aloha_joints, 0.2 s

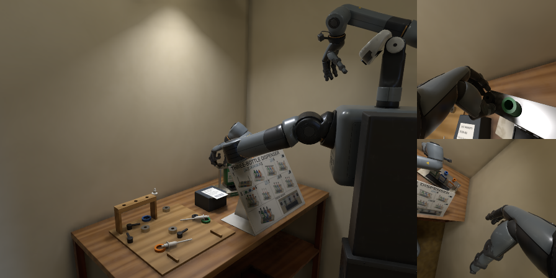R joints 143 30 -81 63 -69 104 -149, 387 116 641, -7 -39 -92, 89 39 -23, 96, tips 17 -13 122, 29 106 123, 6 107 125, -18 107 121. L joints 5 67 -7 89 30 -87 91, 485 650 168, 0 1 -100, -7 -100 -1, 30, tips 17 -23 123, 26 -70 124, 6 -70 124, -13 -41 58. Torso joints 742. Base. Camera -967 267 653, 93 29 -23, 29 -96 -1
[0.079, 1.165, -0.117, 1.549, 0.515, -1.527, 1.580, 0.32, 0.017, -0.023, 0.123, 0.026, -0.070, 0.124, 0.006, -0.070, 0.124, -0.013, -0.041, 0.058, 2.497, 0.532, -1.410, 1.093, -1.201, 1.821, -2.596, 1.00, 0.017, -0.013, 0.122, 0.029, 0.106, 0.123, 0.006, 0.107, 0.125, -0.018, 0.107, 0.121, 0.742, 0.000, 0.000, 0.000]

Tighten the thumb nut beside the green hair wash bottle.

[0.313, 1.075, -0.221, 1.355, 0.481, -1.809, 1.871, 0.32, 0.017, -0.022, 0.123, 0.026, -0.070, 0.124, 0.006, -0.071, 0.124, -0.013, -0.040, 0.063, 2.499, 0.530, -1.410, 1.085, -1.200, 1.824, -2.600, 1.00, 0.017, -0.013, 0.122, 0.029, 0.106, 0.124, 0.006, 0.107, 0.125, -0.018, 0.107, 0.121, 0.740, 0.000, 0.000, 0.000]
